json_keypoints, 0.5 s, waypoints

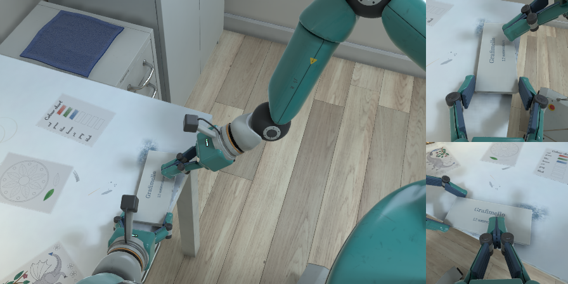R 582 34 40, 61 56 -57, 67 -74 0, 0. L 559 133 18, 37 -73 -57, -89 -46 0, 69. Camera 243 374 808, 33 -48 -82, -81 -58 1
{"right": {"points": [509.0, -33.1, 107.7, 575.1, 41.0, 39.6, 588.6, 26.2, 39.5]}, "left": {"points": [513.8, 220.4, 86.5, 519.1, 112.5, 17.6, 598.5, 153.5, 17.5]}}

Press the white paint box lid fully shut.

{"right": {"points": [486.7, -52.7, 180.2, 532.1, 43.7, 111.3, 587.2, -17.6, 111.2]}, "left": {"points": [495.7, 255.7, 122.7, 489.0, 141.9, 53.8, 592.2, 194.7, 53.9]}}
